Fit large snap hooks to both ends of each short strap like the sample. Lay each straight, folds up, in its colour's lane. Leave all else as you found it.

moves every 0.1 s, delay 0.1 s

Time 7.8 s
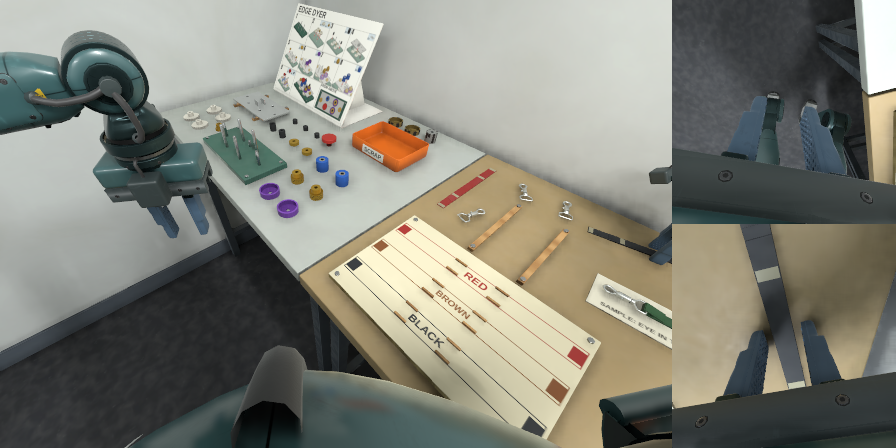C545 R657606335500600500560500580031e628534268 L445573322500600500599500517032e386521276

hold
hold
R500504500500500500468
hold
hold
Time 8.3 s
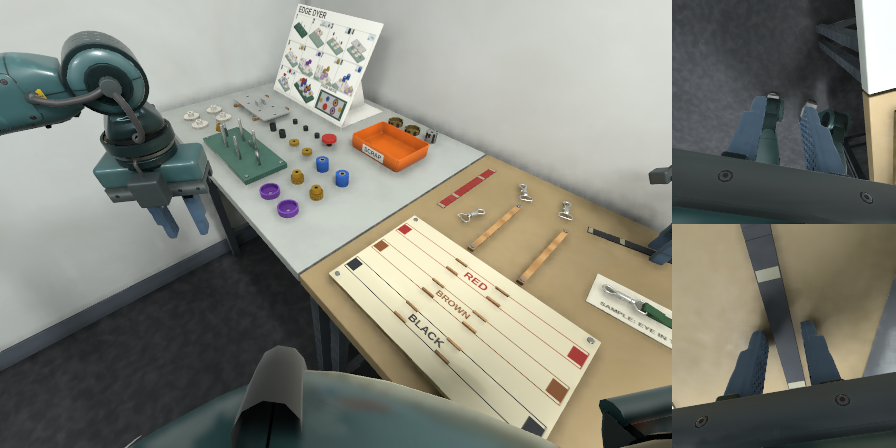C545 R657606335500600500560500580023e629534268 L445573322500600500599500517032e386521276

hold
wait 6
R501501501
R501496501
R499487501
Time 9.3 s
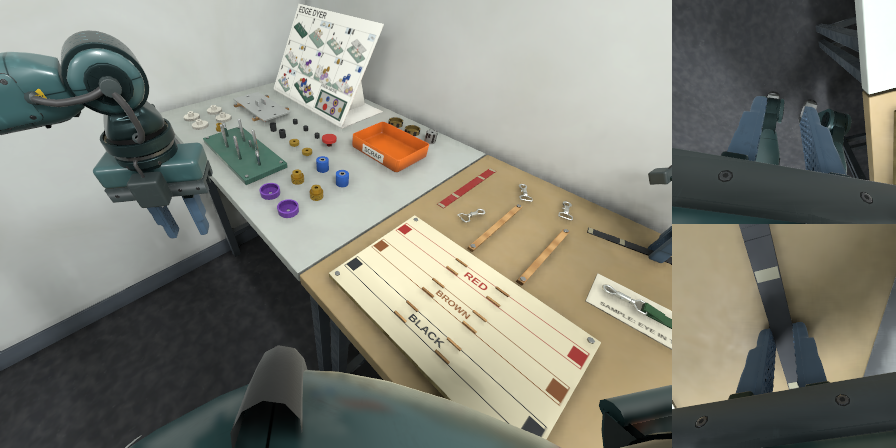C545 R657606335500600500560500580018e628534268 L445573322500600500599500517032e386521276

R494475501500501500500
R485469501501502501500
R475467503501502502500
R464471505502503503500
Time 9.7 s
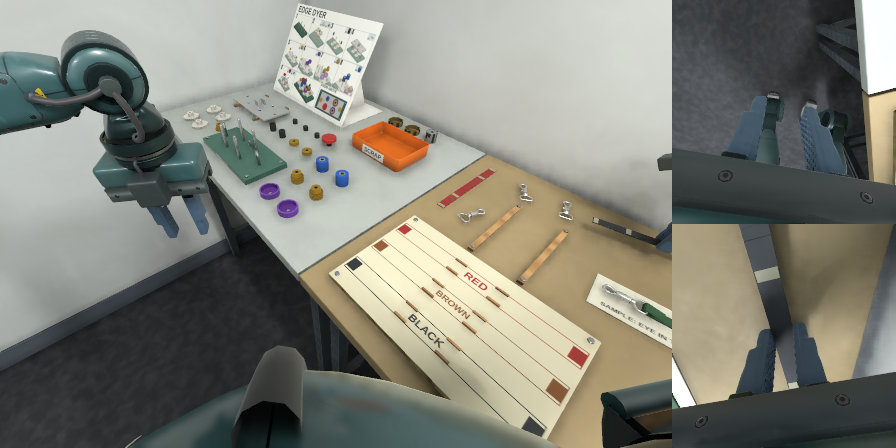C545 R653596335499600501561500579018e630533263 L445573322500600500599500517032e386521276

R454478507503504503500
R447488507503505504500
R442495508503505505500
R441499508503505505500
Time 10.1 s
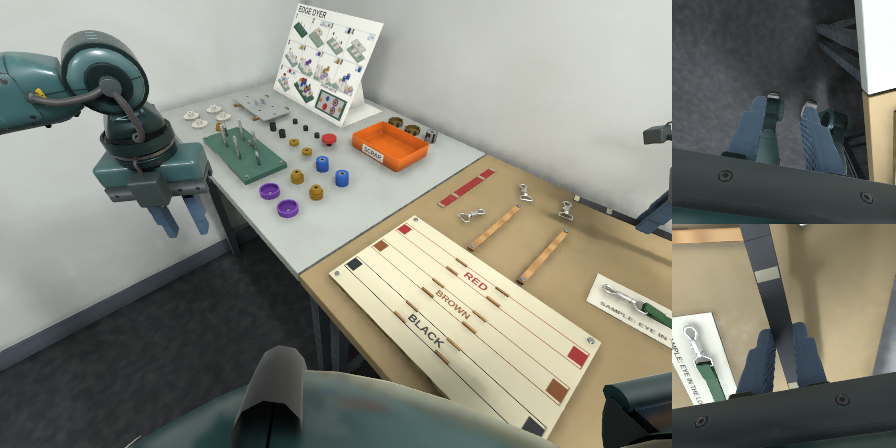C545 R633588338495600505566499575018e630533261 L445573322500600500599500517032e386521276

R440500508504505505500
R440500508504505505500
R440500508504505504500
R441501509504505504500
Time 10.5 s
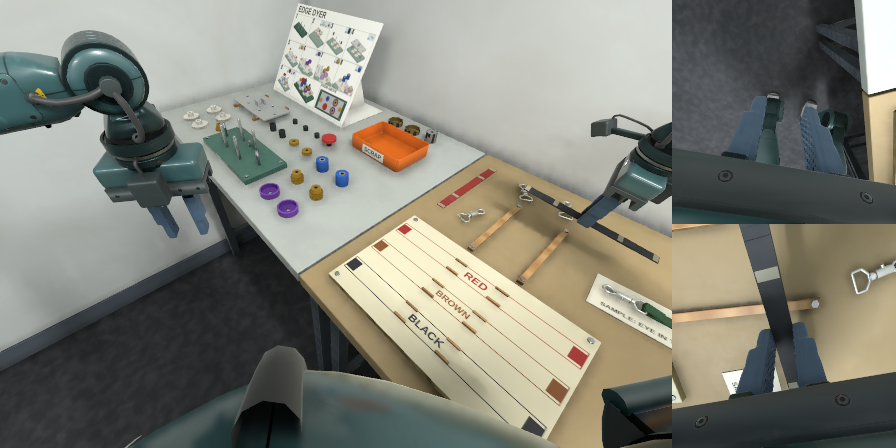C545 R608588342489599511571500570018e630532263 L445573322500600500599500517032e386521276

R442504508504505504500e495493517 Le500500499
R446508507503504504500
R453510507503504504500
R463514505502503503500
